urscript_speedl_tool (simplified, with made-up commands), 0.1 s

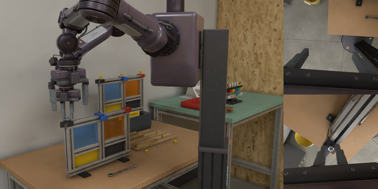R -325 343 1295, 0 100 0, 100 0 -6, 23. L -248 228 1028, 0 100 0, 72 0 69, 110. Base. Camera 1344, 0 19 98, 100 1 0

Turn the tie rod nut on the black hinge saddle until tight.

right: speedl(in_tool([0.003, 0.000, 0.001, -0.01, 0.00, -2.22]), a=5)
right: rq_move(202)
left: speedl(in_tool([0.000, 0.000, 0.000, 0.00, 0.00, 0.00]), a=5)
left: rq_move(0)
set_base([0.000, 0.000, 0.00])
